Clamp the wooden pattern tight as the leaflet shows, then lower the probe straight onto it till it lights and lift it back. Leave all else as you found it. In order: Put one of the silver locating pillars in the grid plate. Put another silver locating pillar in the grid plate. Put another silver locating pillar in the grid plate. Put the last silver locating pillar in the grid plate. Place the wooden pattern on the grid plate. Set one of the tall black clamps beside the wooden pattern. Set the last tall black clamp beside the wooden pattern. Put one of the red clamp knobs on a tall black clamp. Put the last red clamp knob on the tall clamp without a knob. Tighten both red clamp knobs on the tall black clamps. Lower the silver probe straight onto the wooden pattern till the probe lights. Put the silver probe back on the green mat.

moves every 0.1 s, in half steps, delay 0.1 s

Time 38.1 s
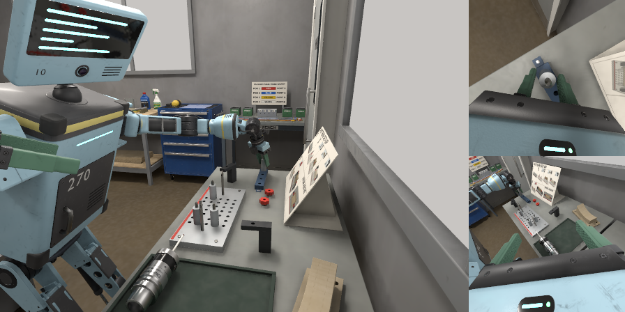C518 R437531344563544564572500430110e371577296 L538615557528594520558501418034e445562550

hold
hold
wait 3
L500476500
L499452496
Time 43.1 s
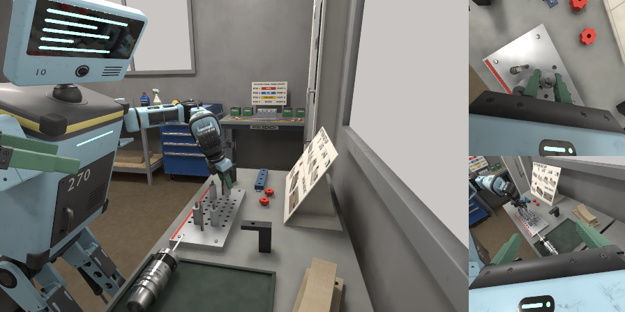C518 R437531344563544564572500430110e371577296 L493609479528594520558500418027e453543541

L500510500
L500510500
L500510500
L500510500
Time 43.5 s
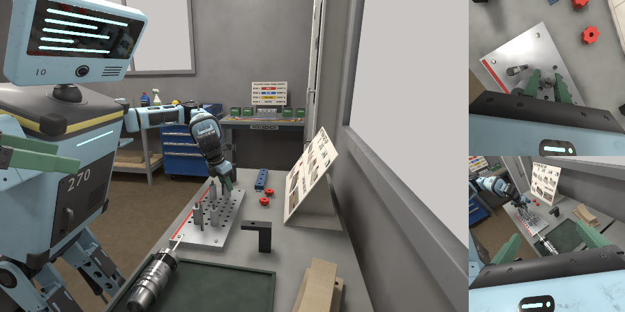C518 R437531344563544564572500430110e371577296 L493611479528594520558500418027e453544540

L500512500
L500510500
L500510500
L500510500
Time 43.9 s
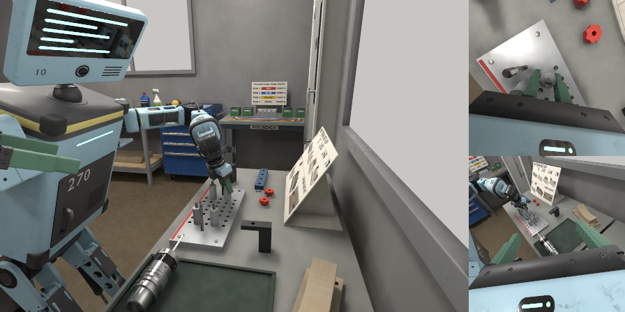C518 R437531344563544564572500430110e371577296 L493614479528594520558500418027e453545540

L500510500
L500510500
L500512500
L500500500
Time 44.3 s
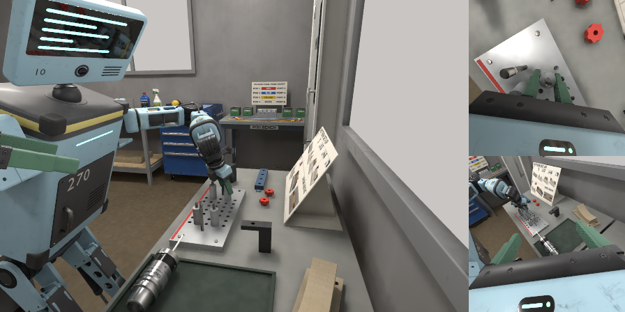C518 R436531344563544564572500430110e371577296 L493615479529594520558500418027e453546540

hold
hold
hold
hold
hold
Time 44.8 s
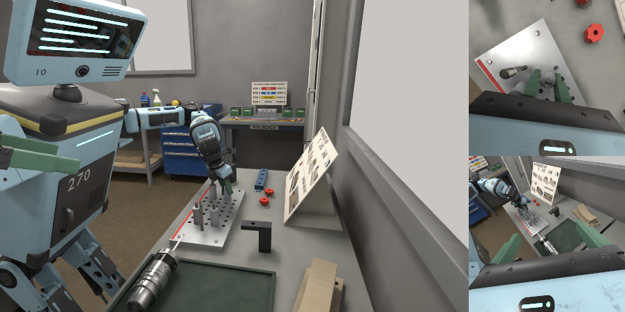C518 R437531344563544564572500430110e371577296 L493615479528594520558500418027e453546540

L500500500500500500518
hold
hold
hold
R502508496498504501500 L497492500
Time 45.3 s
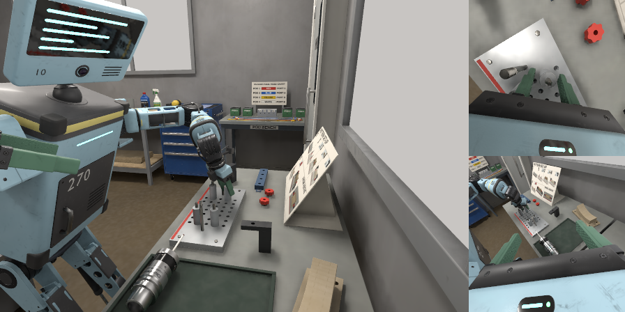C518 R437531344563544564572500430110e371577296 L493615479528594520558500418045e453546540

R507528482498514504500 L492472496
R508536477498518504500 L490462493
R505522486e511526512 L494476495
Re526516508
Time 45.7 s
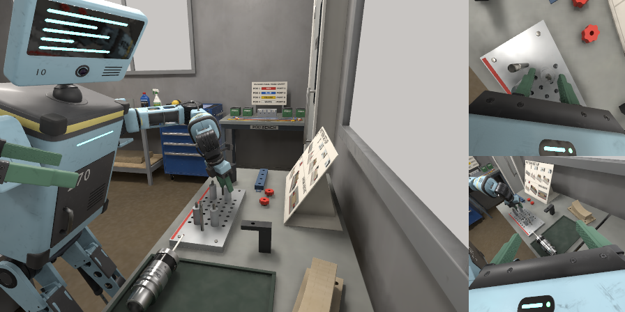C518 R438535341567546559566500425110e370581298 L492610479529594520558499418045e453544541

Re529510509
R508514494497508502468 L500484500
R520546480495528506500 L494444495500506500500
R539574472494546512500 L491410494500512500500
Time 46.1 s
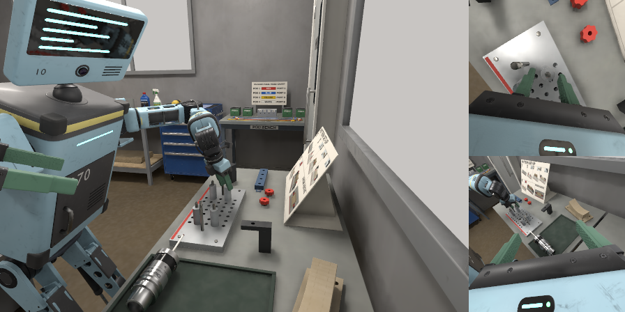C518 R439539339570548553561500421096e374586301 L492606478528594520557500418045e453541541

R559578482493560518500 L492396496500516500500
R566570496493562518500e491486491 L497402500500518500500e487450509
R558554505495552514500e505470484 L500420503500516500500e487456509
R549540506498544511500e508448474 L500436503500514500500
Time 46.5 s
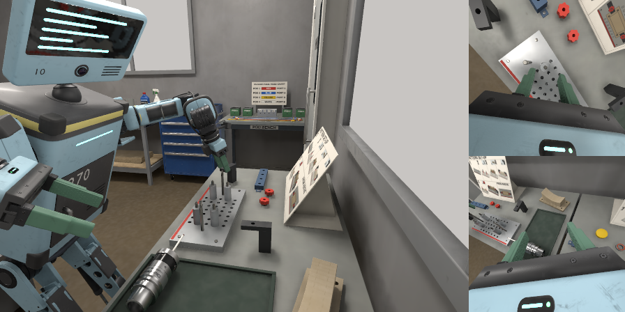C518 R451555337579558519524500403078e371585300 L490585478531594516547499412045e450531543

R545534507498542511500e512424466 L498440501500514500500
R535528507500536510500 L500448503502512499500
R528522507501528509500e517424475 L499460506502510499500
R525518507500524507500e528438484 L499466506500510500500
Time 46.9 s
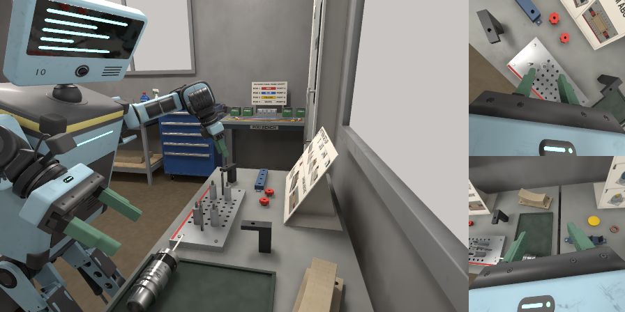C518 R460562338576565496495500400078e375569294 L490573478533593514538500408045e448526545

R522518503500524507500e550476501 L501464504500510500500
R524518505502524506500e565512514 L501464504500508500500
R525520507503524508500 L499466506500510500500
R528522507504530509500 L501462512500512500500
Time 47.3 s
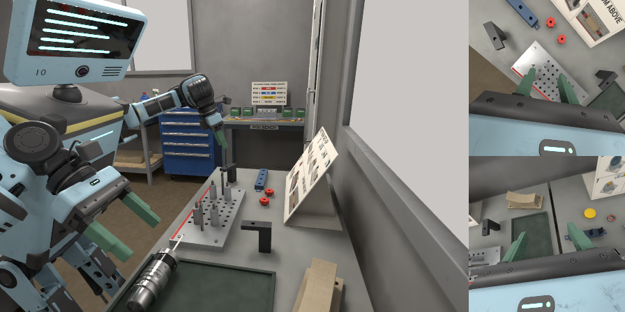C518 R464566338571568485479500402078e384567295 L490566479534593511533500405045e447524546

R530526510503536510500 L500460517500512500500
R532526514503536510500e586520543 L501456522500512500500
R533528515505536511500e569482526 L501460524499514498500
R535528514507538510500e555444511 L500480530500514500500
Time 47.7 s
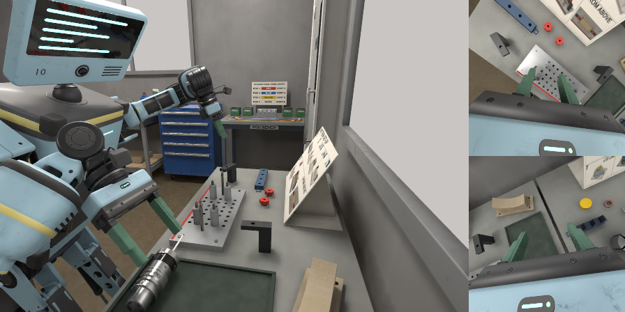C518 R472572341559574468452500412078e406571304 L490556483535593508522500403045e442522550

R535528514507540510500e553430511 L500498534502512499500
R535528517507540510500e553434518 L501506539502512499500
R541534519510548510500e562440534 L503520552499516498500
R553544525515560511500e573450553 L505540571499522498500
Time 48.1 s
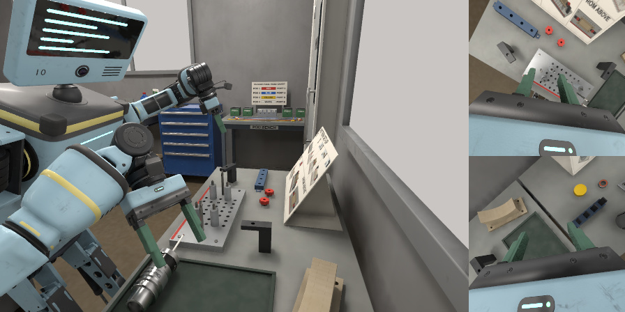C518 R478578343544579458430500428078e414560307 L490555490536593505514500401045e439524555

R562552534518568511500e580464568 L505554585500526500500
R566556539520570510500e577470578 L506558590500528500500
R568556539519568506500e568472579 L505556585500526497500
R568550539521564502500e559476581 L503552579500524497500
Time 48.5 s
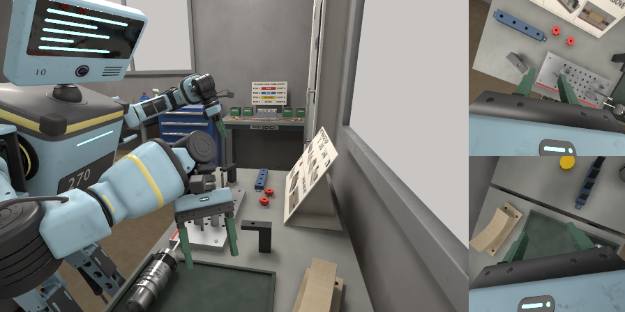C518 R493590350510588454403499477078e435549325 L492567509536593497493500400045e422535571

R564552537520558500500e552484581 L502552578500522500500
R565548534516550498500e544490584 L503544572499518498500
R562546534513544498500e537508587 L504544566499514498500
R551540529512534496500 L504536556502512499500
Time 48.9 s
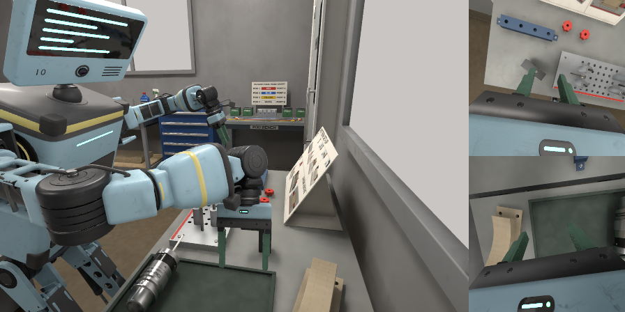C518 R506600357494593463401499515078e443547340 L492576524536593492479500402045e413540576

R539536523510524497500 L501530546502508499500
R524520512506512498500 L501514524500504500500
R509508506502504499500 L501504509
L500500500
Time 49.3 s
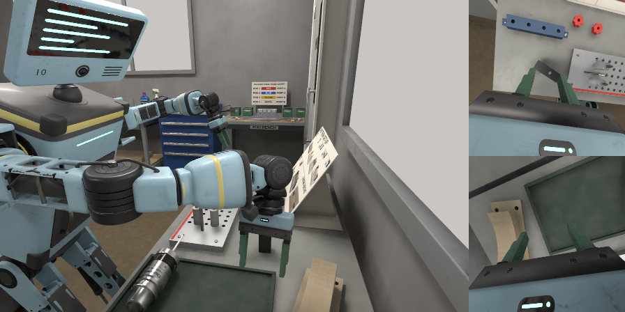C518 R515606362489595471406499535078e448550355 L493583534536593489472500404045e407543578

hold
hold
hold
B503501499
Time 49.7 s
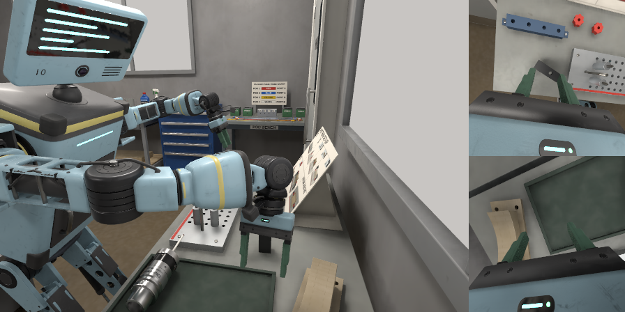C518 R515606362489595471406500535078e448550355 L492583534536593490472500404045e407543578

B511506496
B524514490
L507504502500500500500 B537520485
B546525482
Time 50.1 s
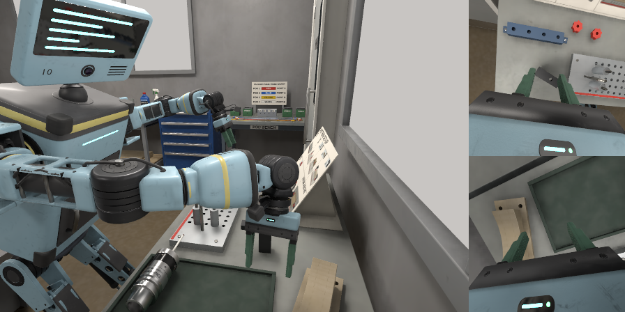C518 R520606361489595471407500537078e452550356 L501582534536593489470500404045e414543580

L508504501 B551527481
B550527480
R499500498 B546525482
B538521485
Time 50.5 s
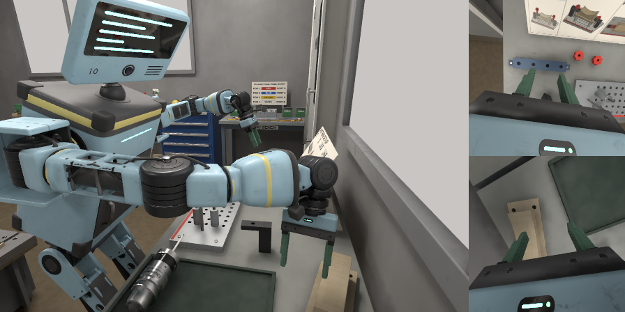C518 R541606361487595472410500543078e474550360 L534583535535593487464500407045e451543586

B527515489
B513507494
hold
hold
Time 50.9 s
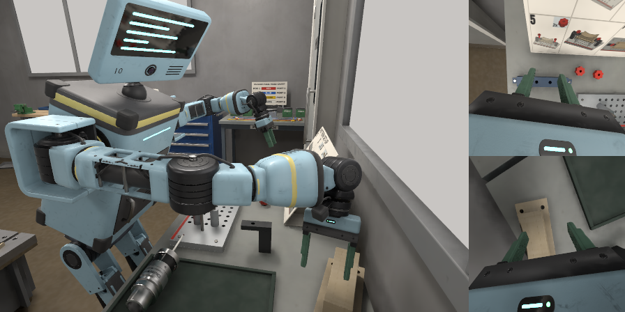C518 R548607361486595472410499545078e480550361 L544583534534593486462500407045e463543588

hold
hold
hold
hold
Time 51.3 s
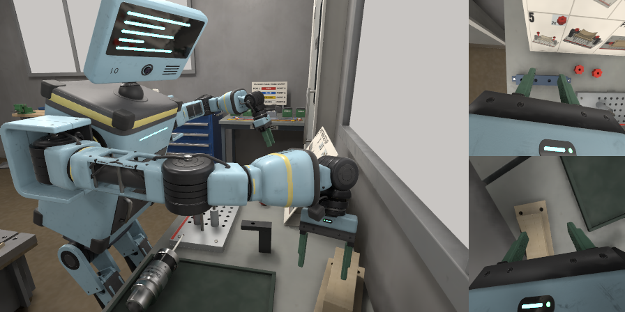C518 R547606361486595472410500544078e479550361 L543583534535593486462500407045e462543588

hold
R484500495508500497500
R469504488517502490500
R453504480528502484500
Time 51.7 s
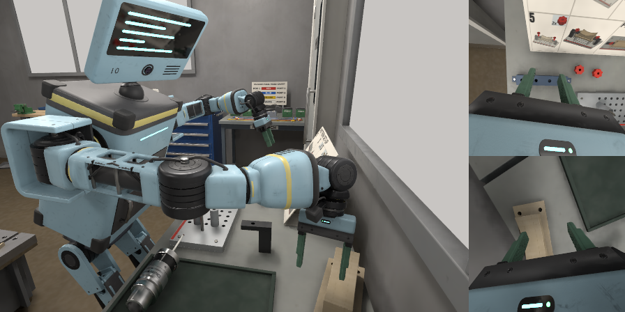C518 R544607360489597478411500545078e476551352 L543583534535593486462500407045e462543588

R443502480537502480500
R447500482534504482500
R458500486525502489500
R476500495514500495500
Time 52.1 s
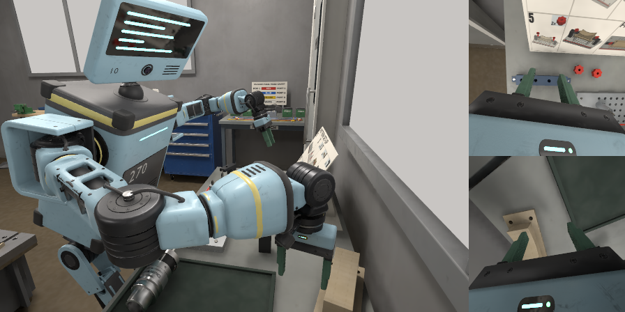C518 R533607356501600501412501547078e461555331 L543582534535593486462500407045e462543588

R492500499
hold
hold
hold
B501503500
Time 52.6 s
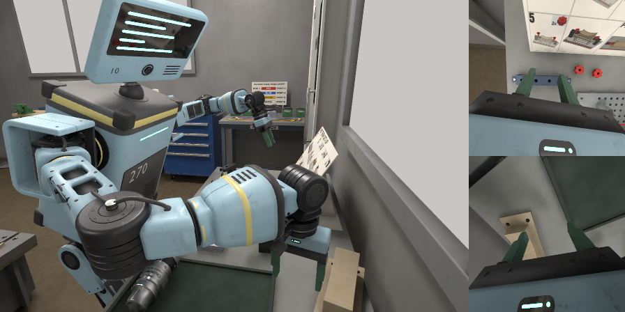C518 R532607356502600503412500547078e459555329 L543583534535593486462500407045e462543588

B503510500
B506518500
B509525500
B511529500
